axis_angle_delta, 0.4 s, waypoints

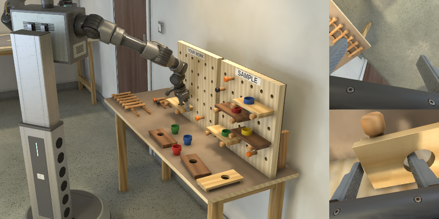R 474 -618 99, 19 -17 -97, 66 75 0, 70. L 373 106 588, 0 0 -100, 0 100 0, 110. Base. Camera -1809 -1429 1076, 86 35 -38, 38 -92 -1

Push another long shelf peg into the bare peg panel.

right position: -0.3 0.3 1.5; rotation: 0.54 -0.82 -0.19 0.1
left position: 0.0 0.0 0.0
base: 0.0 0.0 0.0
